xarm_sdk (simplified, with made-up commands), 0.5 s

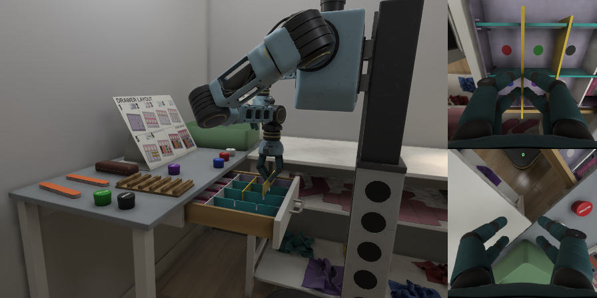R 341 -314 220, 0 0 -100, 66 75 0, 46, tips 19 -31 131, 19 32 131, -19 31 131, -19 -31 131. L 216 -56 78, -1 0 -100, 100 7 -1, 0, tips 19 7 130, 19 -7 131, -19 -7 131, -19 7 130. Base. Camera -50 875 384, 42 -88 -21, -90 -44 2
right.set_servo_cartesian([341.5, -313.5, 219.6, -179.9, 0.0, 138.5])
right.set_gripper_position(352)
right.move_thumb(18.6, -30.9, 131.2)
right.move_index(18.6, 31.6, 131.3)
right.move_middle(-18.6, 31.4, 131.2)
right.move_ring(-18.6, -31.3, 131.3)
left.set_servo_cartesian([215.6, -56.1, 78.3, -179.7, -0.2, 94.2])
left.set_gripper_position(0)
left.move_thumb(18.6, 6.5, 130.0)
left.move_index(18.6, -6.6, 130.6)
left.move_middle(-18.6, -6.6, 130.8)
left.move_ring(-18.6, 6.6, 130.4)
base.move(0.0, 0.0, 0.0)

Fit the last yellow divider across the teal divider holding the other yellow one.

right.set_servo_cartesian([341.6, -313.6, 219.5, -179.9, 0.0, 138.5])
right.move_thumb(18.6, -30.9, 131.0)
right.move_index(18.6, 31.7, 131.3)
right.move_middle(-18.6, 31.5, 131.1)
right.move_ring(-18.6, -31.5, 131.2)
left.set_servo_cartesian([216.1, -57.0, 63.8, -179.7, -0.2, 94.3])
left.move_thumb(18.6, -18.5, 114.0)
left.move_index(18.6, 31.0, 100.3)
left.move_middle(-18.6, 31.6, 100.2)
left.move_ring(-18.6, -30.3, 100.4)
base.move(0.1, 0.0, 0.0)
